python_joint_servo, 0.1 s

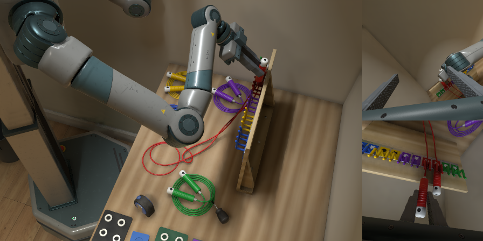R joints 53 36 -55 114 18 -107 77, 700 -286 360, 62 -35 -70, 49 87 0, 23. L joints 47 -13 -14 137 31 -111 159, 564 -56 641, 64 -71 -29, -75 -51 -41, 128. Torso joints 924. Camera 181 -1086 1426, 17 53 -83, 95 -31 -1
right.servo_j([0.930, 0.633, -0.965, 1.994, 0.321, -1.864, 1.352])
right.gripper.move(0.023)
left.servo_j([0.826, -0.222, -0.240, 2.396, 0.533, -1.940, 2.772])
left.gripper.move(0.128)
torso.move(0.924)

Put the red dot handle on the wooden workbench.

right.servo_j([0.925, 0.633, -0.993, 2.037, 0.288, -1.892, 1.354])
right.gripper.move(0.013)
left.servo_j([0.827, -0.222, -0.240, 2.397, 0.533, -1.941, 2.772])
